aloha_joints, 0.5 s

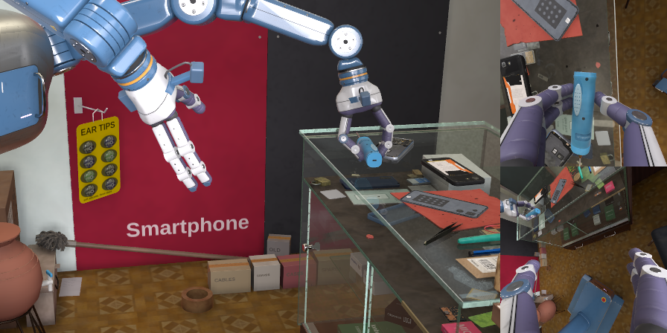R joints 146 6 77 40 -61 46, 659 -125 219, 23 61 -76, 44 -76 -48, 126, tips 0 -75 145, 12 74 147, -12 74 147. L joints 117 24 43 -1 -56 7, 734 449 54, 31 -5 -95, -83 -50 -24, 25, tips 0 22 145, 12 -20 146, -12 -20 146. Torso joints 626. Camera 1240 -1081 560, -43 84 -32, 89 46 1
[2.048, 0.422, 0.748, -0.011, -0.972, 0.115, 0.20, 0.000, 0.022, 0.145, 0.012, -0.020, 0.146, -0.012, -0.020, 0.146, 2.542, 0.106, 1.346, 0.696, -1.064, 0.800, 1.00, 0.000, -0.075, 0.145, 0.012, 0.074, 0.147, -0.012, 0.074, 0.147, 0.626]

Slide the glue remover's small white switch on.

[1.988, 0.424, 0.743, 0.013, -0.910, 0.097, 0.08, 0.000, -0.011, 0.128, 0.012, 0.007, 0.134, -0.012, 0.008, 0.134, 2.542, 0.107, 1.344, 0.694, -1.066, 0.803, 1.00, 0.000, -0.076, 0.145, 0.012, 0.073, 0.147, -0.012, 0.073, 0.147, 0.626]
